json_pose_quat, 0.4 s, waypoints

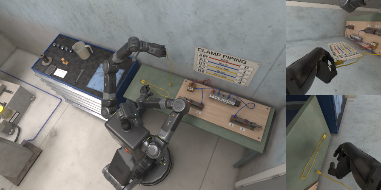R 396 148 121, 78 -13 -62, 17 99 0, 11, tips 18 28 106, 17 66 108, 7 44 74, -10 40 66, -21 39 60. L 537 86 517, 77 0 -64, 0 100 0, 0, tips 18 -38 106, 19 -52 109, 6 -45 62, -10 -43 56, -22 -42 50. Base. Camera -91 -534 1594, 25 42 -87, 66 -73 -16
{"right": {"position": [0.396, 0.148, 0.121], "rotation": [0.437, 0.077, 0.896, -0.038], "gripper": 0.011, "thumb": [0.018, 0.028, 0.106], "index": [0.017, 0.066, 0.108], "middle": [0.007, 0.044, 0.074], "ring": [-0.010, 0.040, 0.066], "little": [-0.021, 0.039, 0.060]}, "left": {"position": [0.537, 0.086, 0.517], "rotation": [0.423, 0.001, 0.906, 0.001], "gripper": 0.000, "thumb": [0.018, -0.038, 0.106], "index": [0.019, -0.052, 0.109], "middle": [0.006, -0.045, 0.062], "ring": [-0.010, -0.043, 0.056], "little": [-0.022, -0.042, 0.050]}, "base": [0.000, 0.000, 0.000]}

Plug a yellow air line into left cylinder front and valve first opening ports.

{"right": {"rotation": [0.434, 0.073, 0.897, -0.037], "gripper": 0.012, "thumb": [0.018, 0.029, 0.106], "little": [-0.021, 0.039, 0.059]}, "left": {"position": [0.567, 0.091, 0.509], "rotation": [0.429, 0.001, 0.903, 0.002], "thumb": [0.019, -0.049, 0.100], "index": [0.021, -0.040, 0.101], "middle": [0.006, -0.044, 0.063], "ring": [-0.011, -0.042, 0.056], "little": [-0.021, -0.041, 0.051]}, "base": [0.000, 0.000, -0.001]}
